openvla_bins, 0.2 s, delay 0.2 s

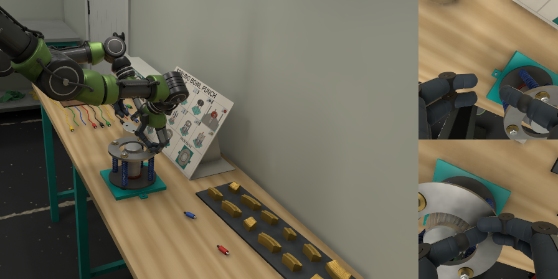R -181 33 1373, -8 90 44, 85 29 -44, 0, tips 0 -9 127, 12 -3 125, -12 12 132. L -278 -72 1496, -9 89 44, 79 33 -51, 24, tips 0 21 129, 12 -20 131, -12 -19 130. Base. Camera 783, 9 -89 -44

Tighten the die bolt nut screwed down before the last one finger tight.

128 128 128 128 131 129 0 128 128 129 128 128 128 128 127 127 128 128 128 128 128 128 49 128 128 128 128 128 128 128 128 128 128 128 128
